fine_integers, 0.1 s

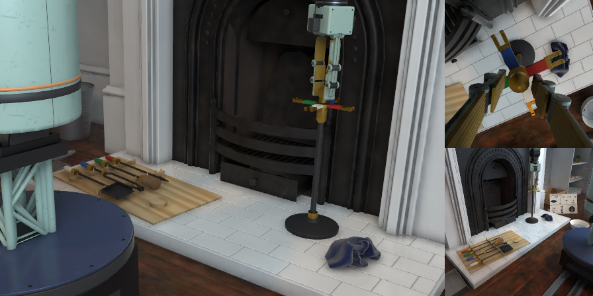R 836 -305 496, 0 0 -100, -57 -83 0, 50. Base. Camera -619 -953 794, 79 54 -30, 58 -82 3
83585,-30529,49554,-30004,9289,-1,5029,0,0,0

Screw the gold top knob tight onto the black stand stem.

83584,-30621,49482,-29193,11618,134,1037,-3,-21,2
